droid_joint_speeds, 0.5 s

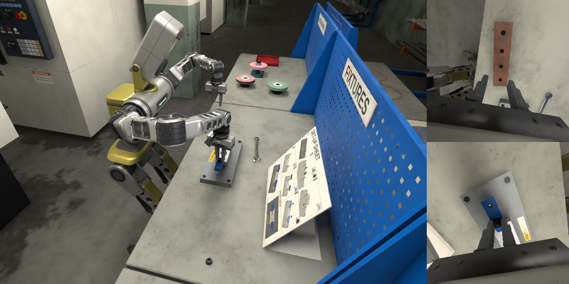R joints 112 29 -113 107 -75 72 -7, 406 -88 89, 0 1 -100, -98 19 0, 16. L joints 134 85 -118 135 -77 98 -40, 287 312 146, 0 0 -100, 100 1 0, 42. Torso joints 331. Base. Camera 574 -933 797, -19 79 -59, 97 24 2

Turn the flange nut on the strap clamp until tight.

[0.15, -0.07, -0.18, -0.01, 0.13, -0.14, 2.16, 1.00, 0.00, 0.00, 0.00, 0.00, 0.00, 0.00, 0.00, 0.62, -0.001, 0.000, 0.000, 0.000]
